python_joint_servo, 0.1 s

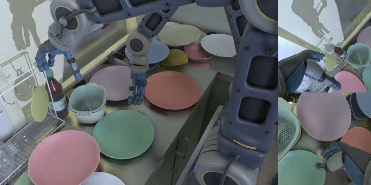R joints 20 24 32 128 -9 32 92, 557 -31 58, -18 68 -71, 18 -68 -71, 25, tips 12 21 105, 18 58 105, 3 58 105, -10 58 102. L joints 3 -4 -3 116 7 31 -11, 628 159 285, 0 0 -100, -100 0 0, 81, tips 13 10 103, 18 -89 104, 3 -89 105, -11 -90 102. Torso joints 481. Camera 204 473 654, 40 -62 -67, -85 -53 -1
right.servo_j([0.345, 0.426, 0.551, 2.233, -0.151, 0.555, 1.606])
right.gripper.move(0.025)
right.move_thumb(0.012, 0.021, 0.105)
right.move_index(0.018, 0.058, 0.105)
right.move_middle(0.003, 0.058, 0.105)
right.move_ring(-0.010, 0.058, 0.102)
left.servo_j([0.060, -0.064, -0.050, 2.031, 0.125, 0.536, -0.198])
left.gripper.move(0.081)
left.move_thumb(0.013, 0.010, 0.103)
left.move_index(0.018, -0.089, 0.104)
left.move_middle(0.003, -0.089, 0.105)
left.move_ring(-0.011, -0.090, 0.102)
torso.move(0.481)

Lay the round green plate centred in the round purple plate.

right.servo_j([0.327, 0.442, 0.537, 2.242, -0.162, 0.529, 1.619])
right.move_thumb(0.012, 0.021, 0.104)
right.move_middle(0.003, 0.059, 0.105)
